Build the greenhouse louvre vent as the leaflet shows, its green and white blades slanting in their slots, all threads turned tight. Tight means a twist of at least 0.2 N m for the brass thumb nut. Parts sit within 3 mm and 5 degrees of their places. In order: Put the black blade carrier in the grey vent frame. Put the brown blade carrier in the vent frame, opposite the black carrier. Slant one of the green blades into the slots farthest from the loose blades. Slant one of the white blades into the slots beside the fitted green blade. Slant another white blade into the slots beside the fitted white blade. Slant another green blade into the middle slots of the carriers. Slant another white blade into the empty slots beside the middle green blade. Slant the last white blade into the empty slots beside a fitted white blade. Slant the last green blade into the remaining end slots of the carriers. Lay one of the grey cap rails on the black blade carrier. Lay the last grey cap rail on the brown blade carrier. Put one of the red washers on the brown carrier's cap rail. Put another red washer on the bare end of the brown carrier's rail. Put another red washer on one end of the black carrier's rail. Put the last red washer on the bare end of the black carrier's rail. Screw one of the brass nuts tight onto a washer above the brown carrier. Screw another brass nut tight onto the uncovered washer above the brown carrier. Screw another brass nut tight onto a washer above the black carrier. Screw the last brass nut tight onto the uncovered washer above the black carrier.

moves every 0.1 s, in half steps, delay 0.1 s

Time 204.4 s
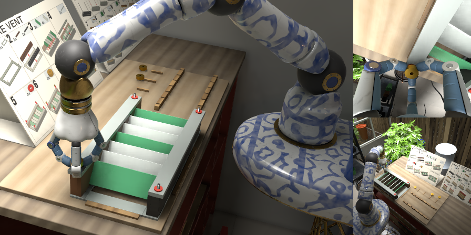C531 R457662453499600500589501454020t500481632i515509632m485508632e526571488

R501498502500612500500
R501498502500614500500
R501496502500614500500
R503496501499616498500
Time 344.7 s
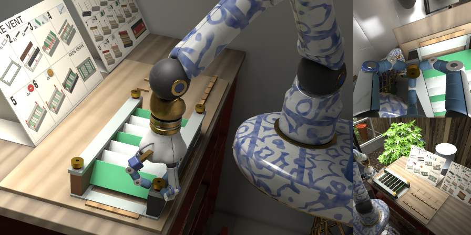C531 R501662440499600500446500584030t500477632i520512632m481511632e558550473

R501498502500388500500m499500501
R498498501500386500500
R498500501500388500500
R498500501500388500500
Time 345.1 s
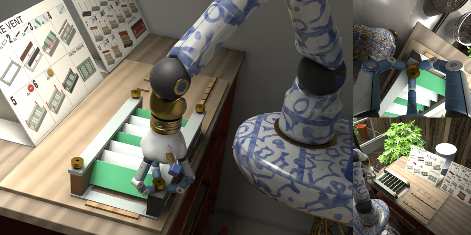C531 R501661441499600500402499517031t500476633i521512633m480511633e555549478

R498500501499388498500
R498498501501386497500
R500500500500386500500
R500500500500388500500
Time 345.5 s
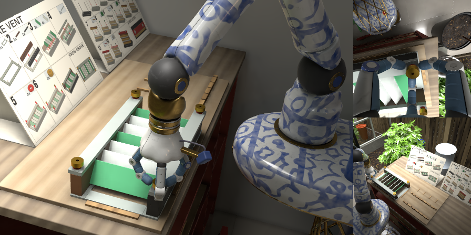C531 R500662441499600500420499439031t500476633i521512633m479511633e551550483

R500500500500388500500
R499500498500386500500
R499500498500388500500
R499500498500386500500
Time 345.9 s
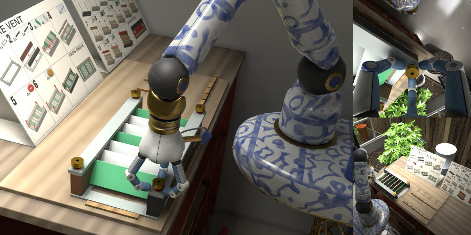C531 R500662441499600500490499400031t500476633i521512633m479511633e547551488

R500500500500388500500
R500500500500388500500
R502498499500388500500e484508518
R502500499500388500500
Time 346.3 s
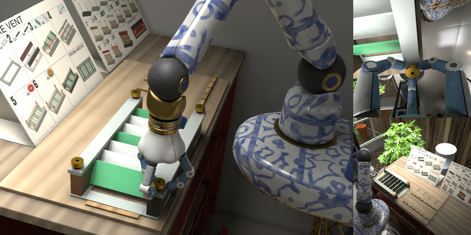C531 R500662440499600499566500425031t500476633i521512633m479511633e543553493

R502500499500386500500
R500500500500386500500
R500500500500386500500
R502500499500390500500
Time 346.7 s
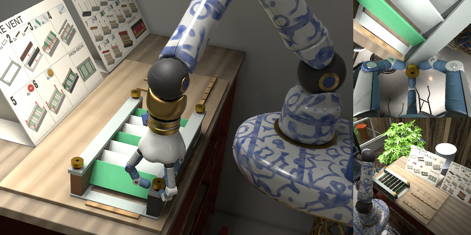C531 R500662440499600500600501497031t500476633i521512633m479511633e539555497

R501500502500410500500
R500498500500436500500
R500500500500464500500
hold
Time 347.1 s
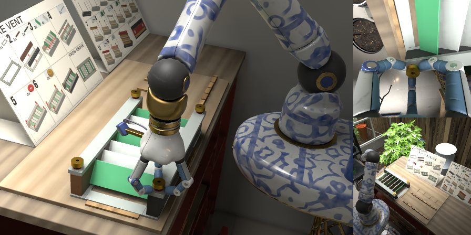C531 R500662440499600500581501559031t500476633i521512633m479511633e535558502

R501500502500498500500
hold
hold
R500500500500506500500t500503500i497498500m503499500
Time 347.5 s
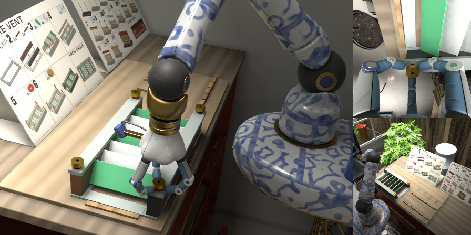C531 R500662440499600500577501564031t500476633i521512633m479511633e535558502

R500500500500510500500t500505500i495497500m505498500
R500500500500514500500t500505500
R500500500500518500500t500504500i499500500m505497500
R502500499500526500500t500499499m505497499
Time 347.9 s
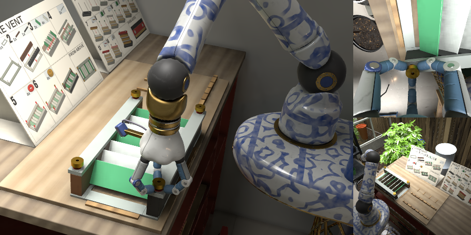C531 R500662440499600500582501558024t500480633i518510633m483510633e535558502

R502500499500538500500t500501499i496498498m503498498
R500500500500570500500t500504497i490495494m506496495
R498500501500600500500t500507496i487494492m508495493
R498500501500614500500t500507496
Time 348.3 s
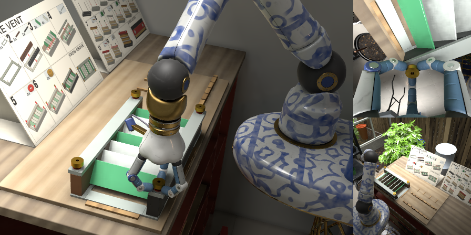C531 R500662440500600500598500522022t500481632i518509633m485509632e537556500

R500498500500616500500t500507496i487494492m510494493
R500498500500614500500t500508495i486494491m511493492
R500498500500616500500i486493491m512493492
R498498501500616500500
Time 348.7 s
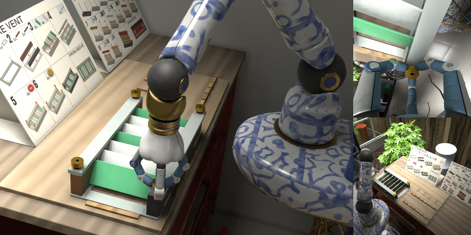C531 R500662441500600499581500442020t500482632i517508632m485509632e541553494

R498498501500614500500
R501498502502616499500
R501498502502616499500
R501498502500616500500
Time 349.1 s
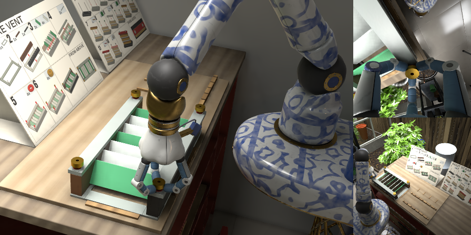C531 R500662441500600500511500401020t500482632i517508632m485509632e545551489

R501498502500614500500
R501498502500616500500
R502498504500614500500
R504498503500614500500
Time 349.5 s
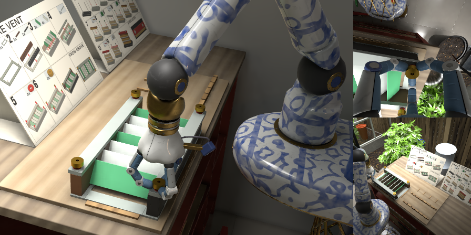C531 R500662441499600499433499426020t500482631i517508632m485509632e549550485

R503498501500614500500
R503498501500618500500
R503498501500616500500i486495491m512492491
R503498501500616500500
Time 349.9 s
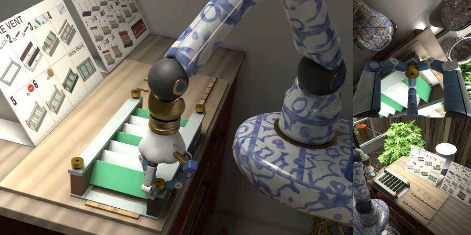C531 R500662441499600499400499500020t500482631i517508632m485509632e553550480

R503498501500614500500
R503498501500616500500
R502498499500614500500
R502498499500616500500
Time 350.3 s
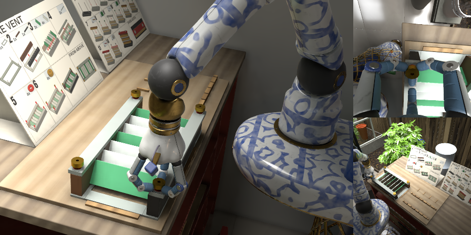C531 R501662441499600499433500575020t500482631i517509632m485509632e556550476

R502498499500614500500
R502498499500614500500e521506468
R502498499502616499500
R502498499502616499500
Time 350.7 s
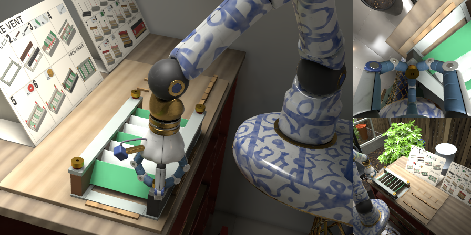C531 R501662441499600499510501599020t500482631i517509632m485509632e560551470

R499498498500612500500
R499498498500592500500
R499498498500566500500
R500498500500536500500
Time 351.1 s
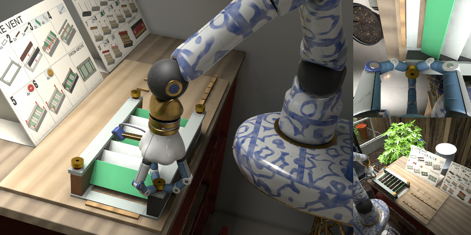C531 R500662440500600499574501567020t500482631i517509632m485509632e563552465

hold
hold
R501498497501494502500t500505498i491496495m508495495
R501498497501486502500t500502499i497499498m503498498
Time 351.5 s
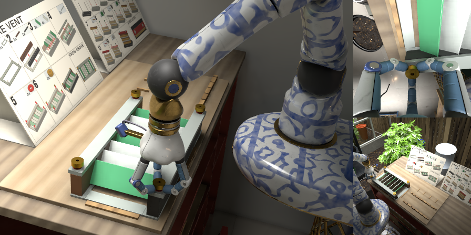C531 R500662440499600499580501559020t500482631i516509632m485509632e564552464

R501498497500476500500t500499500i500499500m500501500
R502498499500468500500i501500500m499501500
R502498499500458500500t500498500i501500500m499501500
R500498500500446500500t500498499i501500499m498501499
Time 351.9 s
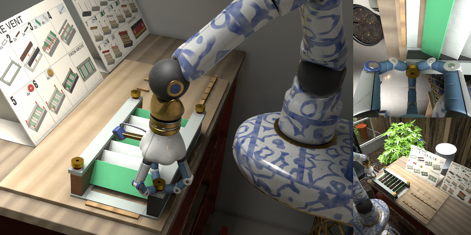C531 R501662440499600499568501573024t500480632i518510633m484509632e563552465

R500500500500420500500t500497499i502500499m498501500
R501500502500396500500t500498500i502500499m498501500
R501500502500384500500t500499500
R501498502500382500500
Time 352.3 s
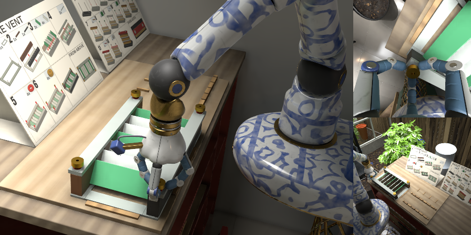C531 R501662440499600499512501599029t500477632i520511632m482510632e561551468

R501498502500380500500m498501500
R501500502500380500500t500500501i500501500
R499500503500382500500t500499501
R498500501500382500500
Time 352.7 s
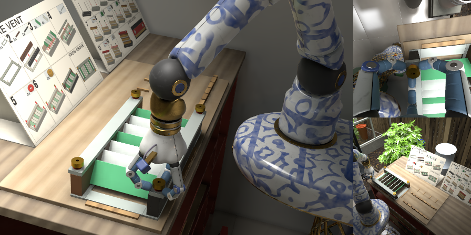C531 R501662441499600500432500573030t500477632i521511632m480511632e557550474

R498500501500380500500
R500498500500380500500
R500498500500380500500
R498500501500382500500
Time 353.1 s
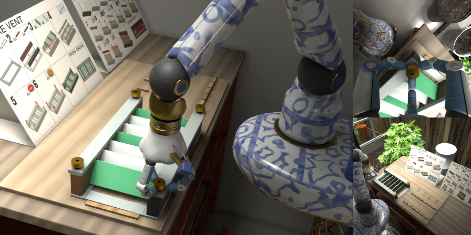C531 R501662441499600500400499495031t500476632i521512632m480511632e554550479

R498500501500380500500
R498500501502380499500
R500500500502378499500
R500500500500380500500
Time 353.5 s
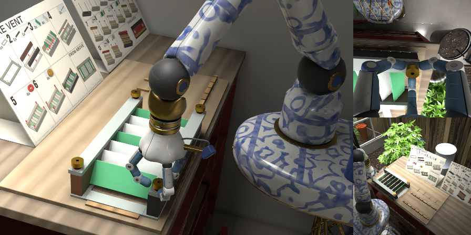C531 R500662441499600500439499420031t500476632i521512632m480511632e550550484

R500500500499380498500
R500500500500380500500
R499500498500380500500
R499498498500380500500
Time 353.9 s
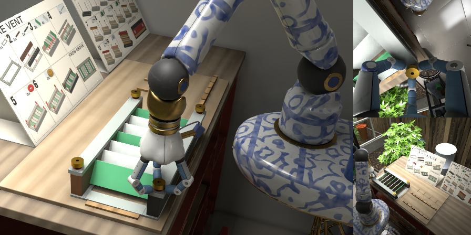C531 R500662441499600499523500403031t500476632i521512632m480511632e546551489

R499498498502382499500
R502500499502380499500e482508519
R502500499500382500500
R502500499500382500500
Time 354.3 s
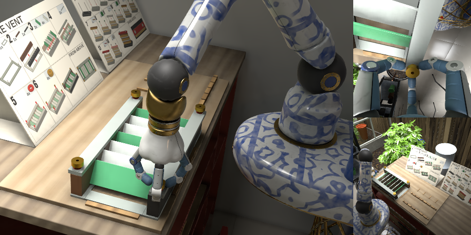C531 R500662440499600500589501454031t500476632i521512632m480511632e542553494

R500500500500380500500
R502500499500382500500
R501500502500406500500
R500500500500434500500
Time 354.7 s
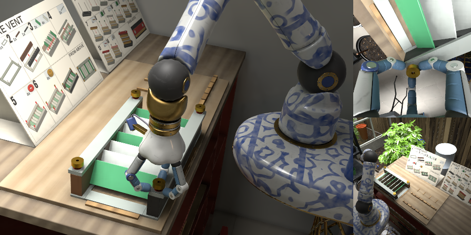C531 R500662440499600500593501536031t500476632i521512632m480511632e537556499

R500500500500464500500
hold
hold
hold
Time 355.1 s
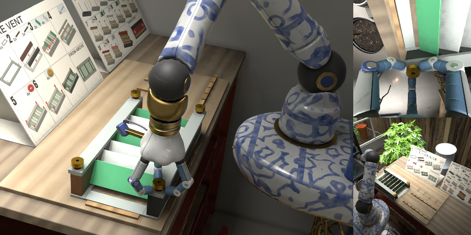C531 R500662440499600500583501556031t500476632i521512632m480511632e535557501

R500500500499504498500t500505500i496498500m504498500
R500500500499510498500
R501500502500514500500t500505500
R500500500500518500500t500503500i501501500m504498500
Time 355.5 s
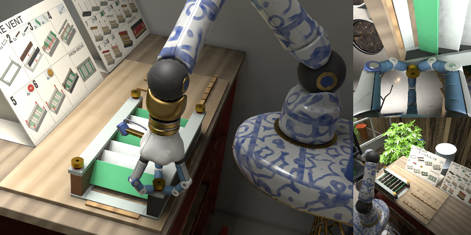C531 R500662440500600500585501552025t500481632i519511633m483510632e535558501

R500500500500528500500t500498500i499500500m501500500
R500500500500538500500t500503497i493497496m506497496
R500500500500562500500t500506496i488493493m510493493
R498500501500584500500i490494494m509494494
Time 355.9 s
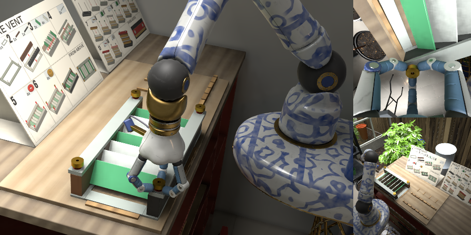C531 R501662440500600500595500531022t500481632i517510632m485510632e536556500

R498498501500596500500i490494494m509493494
R498498501500598500500t500507496i489494493m510493493
R498498501500598500500t500509495i488493492m512492492
R498498501500596500500t500510494i486492491m513491490
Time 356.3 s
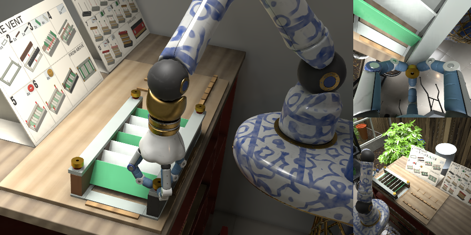C531 R500662440499600499593500464020t500482632i516509631m485510631e540554496

R499498503500584500500
R499498503500566500500
R501498502500558500500
R501498502500558500500
